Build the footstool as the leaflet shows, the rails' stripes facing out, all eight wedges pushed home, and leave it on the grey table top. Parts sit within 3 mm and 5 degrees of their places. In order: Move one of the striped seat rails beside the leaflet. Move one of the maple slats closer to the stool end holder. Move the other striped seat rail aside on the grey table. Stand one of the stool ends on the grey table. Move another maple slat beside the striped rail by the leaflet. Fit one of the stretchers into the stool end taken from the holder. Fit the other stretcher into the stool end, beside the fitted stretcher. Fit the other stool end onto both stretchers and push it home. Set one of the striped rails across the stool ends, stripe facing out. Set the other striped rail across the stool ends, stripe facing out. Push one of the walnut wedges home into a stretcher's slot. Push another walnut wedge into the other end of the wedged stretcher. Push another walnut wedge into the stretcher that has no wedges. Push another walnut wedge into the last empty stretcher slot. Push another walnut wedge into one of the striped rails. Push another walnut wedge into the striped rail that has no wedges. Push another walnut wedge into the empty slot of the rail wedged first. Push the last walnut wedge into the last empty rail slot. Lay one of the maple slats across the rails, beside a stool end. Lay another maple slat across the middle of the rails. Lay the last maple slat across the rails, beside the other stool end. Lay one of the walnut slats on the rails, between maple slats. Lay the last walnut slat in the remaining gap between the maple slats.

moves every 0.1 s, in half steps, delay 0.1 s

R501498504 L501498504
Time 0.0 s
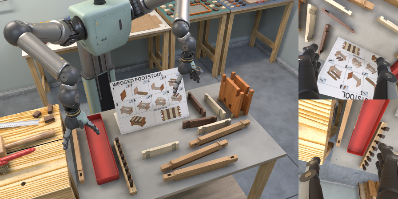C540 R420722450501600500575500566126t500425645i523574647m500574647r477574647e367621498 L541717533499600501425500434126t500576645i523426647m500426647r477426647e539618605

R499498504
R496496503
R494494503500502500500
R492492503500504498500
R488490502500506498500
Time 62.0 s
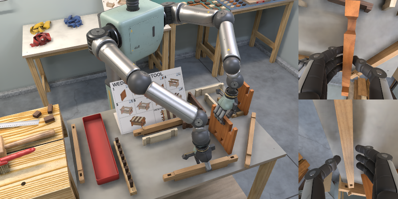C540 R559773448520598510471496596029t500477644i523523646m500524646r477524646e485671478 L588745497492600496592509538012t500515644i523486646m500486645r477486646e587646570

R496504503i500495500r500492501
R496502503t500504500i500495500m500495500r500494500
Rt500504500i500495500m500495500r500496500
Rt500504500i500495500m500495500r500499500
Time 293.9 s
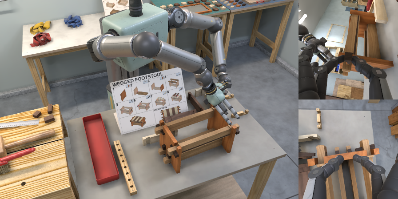C540 R585732499550587501531483406020t500480645i523603629m500518646r477603629e493624473 L579750539449492415489599498010t500515644i523422645m500487646r477422645e596691651

R505512491499500496500
R503516491
R499516496
R496514501
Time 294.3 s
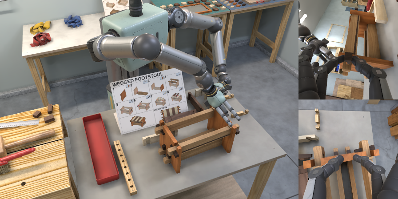C540 R586734497551586501530483406020t500480645i523603629m500518646r477603629e493627473 L579750539449492415489599498010t500515644i523422645m500487646r477423645e596691651

R496516499
R495516497t500498501
Rt500496502
hold
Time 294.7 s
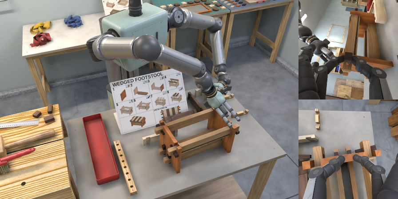C540 R586735498552586501530483406017t500484643i523603629m500518646r477603629e494628472 L579750540449492415489599497010t500515644i523422645m500487646r477423645e596692651

Rt500495502
Rt500494503 L497498496
Rt500494503 L496494486501498496500
Rt500493503 L496492476503494493500
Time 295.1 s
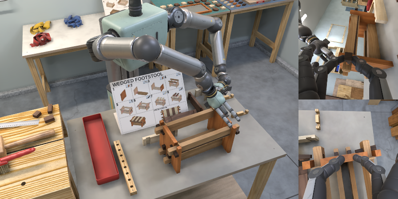C540 R586735498552586501530483406017t500483643i523603629m500518646r477603629e493628472 L579750539449492415489599497010t500515644i523422645m500487646r477423645e596692651

Rt500493503 L499492478
Rt500493503 L498496486
Rt500492503 L499496492
Rt500492504 L499496496
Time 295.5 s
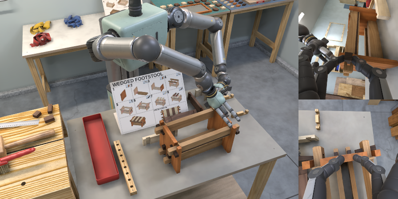C540 R586735498552586501530483406018t500482644i523603629m500518646r477603629e493628472 L578749535451495413492600498010t500515644i523422645m500487646r477423645e597691650

L497496496498498498500
Rt500492504 L497500494493496495500
R496516499t500491503 L499506492487496494500
Rt500491503 L500510490485496494500
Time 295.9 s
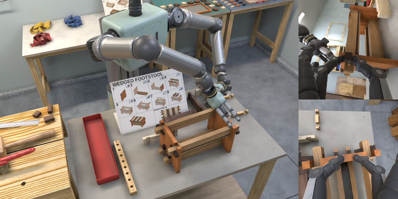C540 R586734498552586501530483406018t500482645i523603629m500518646r477603629e493628472 L578749534452494413494600496010t500515644i523422645m500487646r477423645e597692650

L501506492489498498500
Rt500491503 L499502496496498499500
hold
Rt500490503
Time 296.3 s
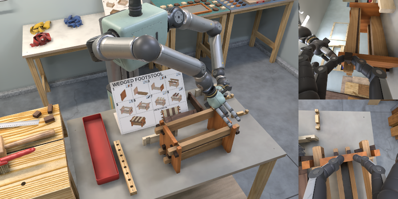C540 R586734497552586501530483406019t500481645i523603629m500518646r477603629e493628472 L579750533453488412497599489010t500515644i523422645m500487646r477423645e595697648

L498498498
L498500490500494500500
L499500482500488500500
Rt500490503 L503500477500488500500
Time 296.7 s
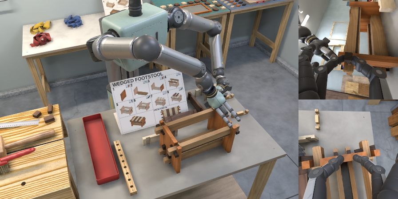C540 R586734497552586501530483406019t500481645i523603629m500518646r477603629e493628472 L579750532455488411497599489010t500515644i523422645m500487646r477423645e595697648

L504498477
Rt500489503 L507500479
L507498479500502500500
L506498475500506500500
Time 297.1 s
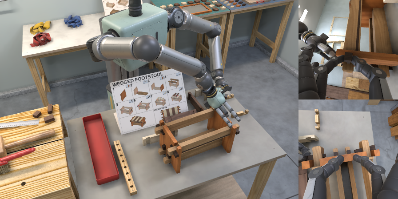C540 R586734497552586501530483406019t500481645i523603629m500518646r477603629e493628472 L580750528460488409497599488010t500515644i523422645m500487646r477423645e595699647

L508498472500510500500
Rt500488503 L506498475500508500500
L503498477
L499498484t500474486
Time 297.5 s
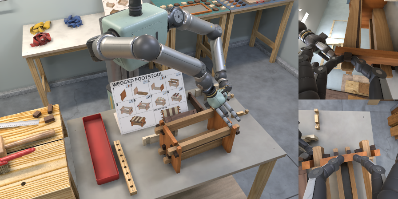C540 R586734497551586501530483406018t500482644i523603629m500518646r477603629e493628472 L582750525455488412497599489010t500514643i523422645m500486646r477423645e596700643

hold
Rt500487503
hold
Lt500480491m500537478
Rt500487504 L499498492t500493498m500514495
L500498500500500500500t500501500m500501500
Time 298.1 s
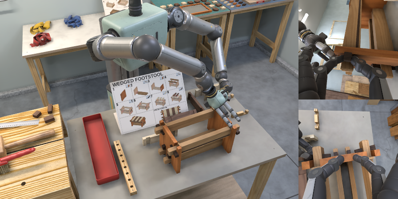C540 R586735497552586501530483406019t500482644i523603629m500518646r477603629e493628472 L582750525454489412497599489010t500513643i523422645m500486647r477423645e596700643

Lm500501500
Lt500501499m500500499
hold
L498498500t500503500m500499499
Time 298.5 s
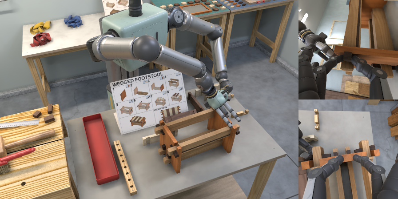C540 R586734497552586501530483406020t500480644i523603629m500518646r477603629e493628472 L582750524454489412497599489014t500515643i523422645m500484647r477423645e596700643

L505500503t500503500m500498499
L511500506t500503500
L521498515i500497499m500498500r500497499
Rt500489503 L528498522t500502501i500488493r500487493
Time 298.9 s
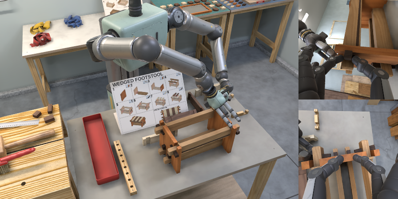C540 R586734497552586501530483406020t500481644i523603629m500518646r477603629e493628472 L584750525454488412497599489019t500518643i523422645m500482646r477422645e596700644

L519500515i500486492r500483491
Rt500489504 Li500486492r500484490
Rt500489504 Lt500501501i500489493r500488491
Lt500501501i500490493r500493494
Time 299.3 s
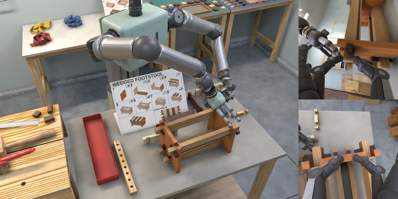C540 R586734497552586501530483406019t500481644i523603629m500518646r477603629e493628472 L588750528454489412497599489021t500520644i523408637m500481646r477405636e596699644

L496502503i500493494r500492493
L485518521
Rt500489503 L473532535r500496496
L467524521r500497497
